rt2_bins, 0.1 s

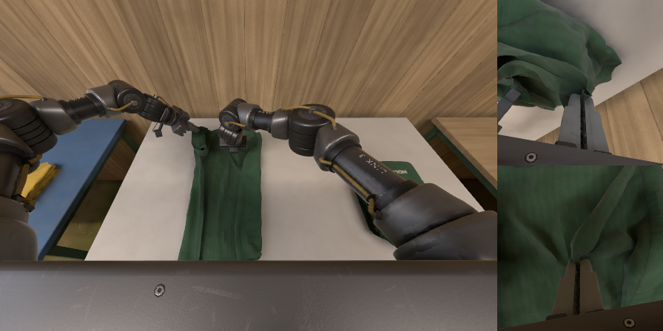R 638 63 61, 42 1 -91, 1 -100 -1, 3. L 682 236 145, 38 -45 -80, 89 40 20, 3. Base. Head 0 55. Camera 122 0 660, 57 0 -82, 0 -100 0

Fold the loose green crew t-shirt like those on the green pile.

0 133 136 128 132 123 134 255 128 128 128 128 128 128 255 128 128 128 128 128
